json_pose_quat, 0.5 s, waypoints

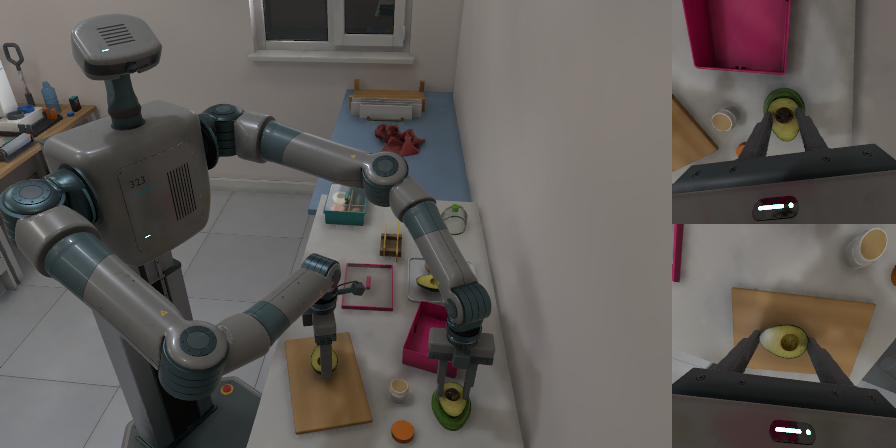R 483 99 46, 0 0 -100, 70 -72 0, 87. L 775 187 47, 0 0 -100, 89 46 0, 44. Base. Camera 1018 -550 989, -50 66 -56, 80 59 -2
{"right": {"position": [0.483, 0.099, 0.046], "rotation": [0.002, -0.927, -0.376, 0.001], "gripper": 0.087}, "left": {"position": [0.775, 0.187, 0.047], "rotation": [0.000, 0.521, 0.854, -0.001], "gripper": 0.044}, "base": [0.000, 0.000, 0.000]}

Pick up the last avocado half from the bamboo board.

{"right": {"position": [0.496, 0.105, 0.117], "rotation": [0.138, -0.932, -0.335, -0.003], "gripper": 0.085}, "left": {"position": [0.754, 0.189, 0.115], "rotation": [0.113, 0.531, 0.834, -0.097], "gripper": 0.087}}
